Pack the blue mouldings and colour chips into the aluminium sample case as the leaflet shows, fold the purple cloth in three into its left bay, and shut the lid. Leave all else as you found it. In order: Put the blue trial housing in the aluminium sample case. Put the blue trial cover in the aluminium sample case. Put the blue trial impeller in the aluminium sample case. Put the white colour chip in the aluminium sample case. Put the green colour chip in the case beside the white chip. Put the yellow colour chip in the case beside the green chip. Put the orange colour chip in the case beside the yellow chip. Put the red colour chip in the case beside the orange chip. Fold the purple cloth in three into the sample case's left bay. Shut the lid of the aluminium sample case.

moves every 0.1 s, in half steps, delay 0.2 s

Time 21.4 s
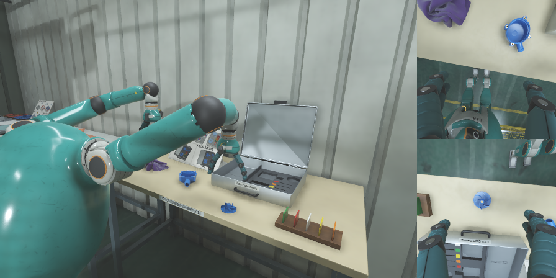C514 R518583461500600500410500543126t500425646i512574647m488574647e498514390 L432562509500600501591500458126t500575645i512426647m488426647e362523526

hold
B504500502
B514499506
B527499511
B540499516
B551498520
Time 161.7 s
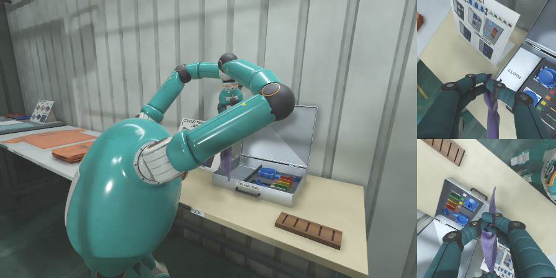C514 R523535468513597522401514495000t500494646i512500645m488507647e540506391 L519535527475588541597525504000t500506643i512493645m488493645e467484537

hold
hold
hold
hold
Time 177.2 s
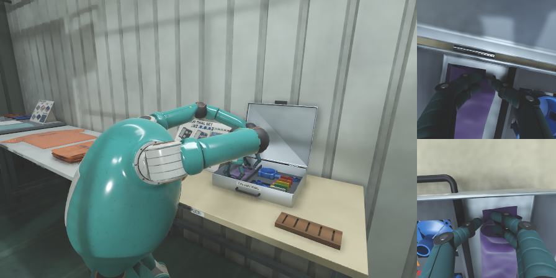C514 R532613511500600500416500554019t500481645i512517646m488518646e540542437 L564613560513597521591497459019t500518645i512482646m488482646e486531556

R498482500 L498484500
R500470500 L500470500
R502452500 L498450496
R500436500 L496434492
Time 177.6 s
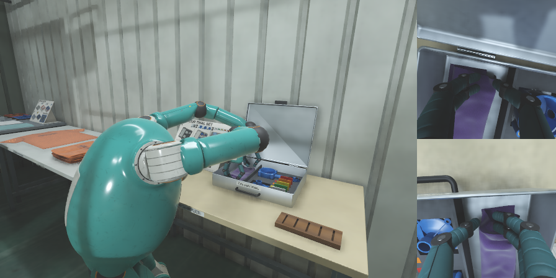C514 R532610511500600500416500554021t500480645i512518646m488519646e540540437 L563610560513597521591497459021t500519645i512482646m488481646e485529557

R500424500 L491424488
R500424500 L491424488
R500448500 L496448492
R500480500 L498480496
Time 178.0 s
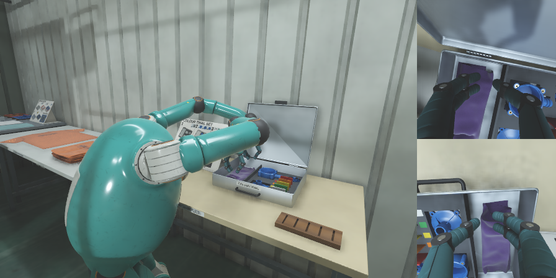C514 R532595511500600500416500554021t500480645i512518646m488519646e539532436 L562595559513597521591497459021t500519645i512482646m488481646e482521557

hold
hold
R503496456
R505494410
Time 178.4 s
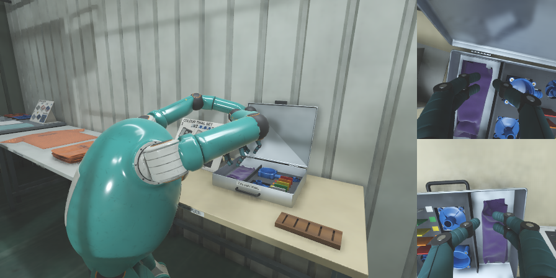C514 R532591511500600500416500554021t500480645i512518646m488519646e538531436 L562591558513597521591497459021t500519645i512482646m488481646e482520557

R508494391
R508494391
R506494393
R506494395
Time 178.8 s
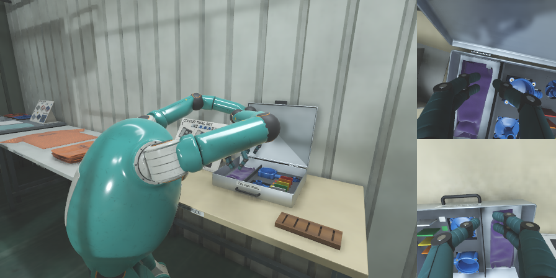C514 R533590492500600501416500554021t500480645i512518646m488519646e546528416 L562591558513597521591497459021t500519645i512482646m488481646e482520557

R506494393
R506494393e500490396
R506494393e492490394
R506494395e484492395
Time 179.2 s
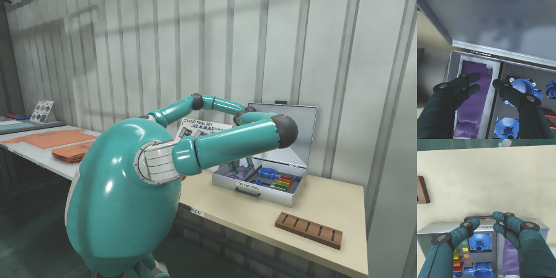C514 R534588469500600501416500554021t500480645i512518646m488519646e548526393 L562591558513597521591497459021t500519645i512482646m488481646e482520557

R506494395e476494393
R508494393e466494392
R508494395
R506494395
